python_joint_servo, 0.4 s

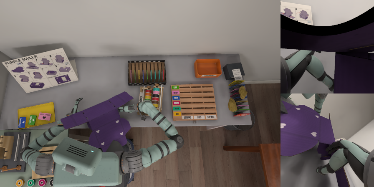R joints 26 66 -27 116 134 -61 -46, 385 -164 902, 2 42 -91, 5 90 43, 57, tips 12 4 104, 18 74 105, 3 74 105. L joints 13 52 -35 129 23 -50 113, 431 136 850, 23 -72 -66, -96 -27 -4, 81, tips 12 31 89, 18 -111 90, 3 -111 91. Torso joints 230. Base. Camera 144 -283 2206, 27 0 -96, -3 -100 -1
right.servo_j([0.448, 1.152, -0.479, 2.030, 2.340, -1.062, -0.805])
right.gripper.move(0.057)
right.move_thumb(0.012, 0.004, 0.104)
right.move_index(0.018, 0.074, 0.105)
right.move_middle(0.003, 0.074, 0.105)
left.servo_j([0.228, 0.916, -0.602, 2.259, 0.407, -0.879, 1.980])
left.gripper.move(0.081)
left.move_thumb(0.012, 0.031, 0.089)
left.move_index(0.018, -0.111, 0.090)
left.move_middle(0.003, -0.111, 0.091)
torso.move(0.230)
base.move(0.000, 0.000, 0.000)

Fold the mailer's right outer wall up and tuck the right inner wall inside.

right.servo_j([0.384, 1.186, -0.445, 2.079, 2.348, -1.046, -0.825])
right.gripper.move(0.058)
left.servo_j([0.229, 0.916, -0.602, 2.259, 0.409, -0.879, 1.980])
left.move_thumb(0.012, 0.031, 0.088)
left.move_middle(0.003, -0.111, 0.090)
